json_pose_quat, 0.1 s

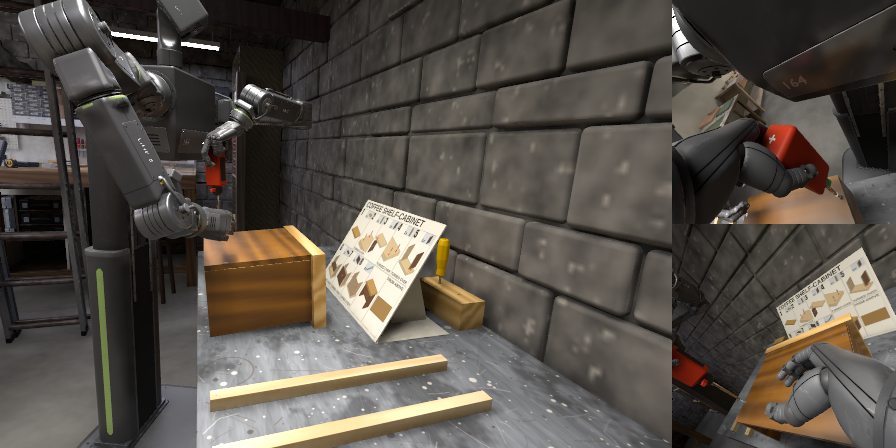R 283 -279 248, -47 85 -22, 88 45 -13, 30, tips 12 18 104, 18 61 105, 3 61 106, -10 62 102, -23 63 92. L 220 -80 363, -6 6 -100, 74 68 -1, 30, tips 36 -19 102, 15 -66 105, 3 -57 104, -9 -36 47, -18 -35 42. Base. Camera 605 -1073 406, -6 98 -19, 100 7 5
{"right": {"position": [0.283, -0.279, 0.248], "rotation": [0.558, -0.441, -0.645, -0.280], "gripper": 0.030, "thumb": [0.012, 0.018, 0.104], "index": [0.018, 0.061, 0.105], "middle": [0.003, 0.061, 0.106], "ring": [-0.010, 0.062, 0.102], "little": [-0.023, 0.063, 0.092]}, "left": {"position": [0.220, -0.080, 0.363], "rotation": [0.040, -0.401, -0.915, -0.014], "gripper": 0.030, "thumb": [0.036, -0.019, 0.102], "index": [0.015, -0.066, 0.105], "middle": [0.003, -0.057, 0.104], "ring": [-0.009, -0.036, 0.047], "little": [-0.018, -0.035, 0.042]}, "base": [0.000, 0.000, 0.000]}

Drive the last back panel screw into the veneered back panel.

{"right": {"index": [0.017, 0.061, 0.106]}, "left": {"position": [0.221, -0.081, 0.361], "rotation": [0.042, -0.401, -0.915, -0.012], "gripper": 0.014, "thumb": [0.029, -0.047, 0.093], "index": [0.017, -0.050, 0.102], "middle": [0.004, -0.048, 0.100], "little": [-0.018, -0.035, 0.043]}}
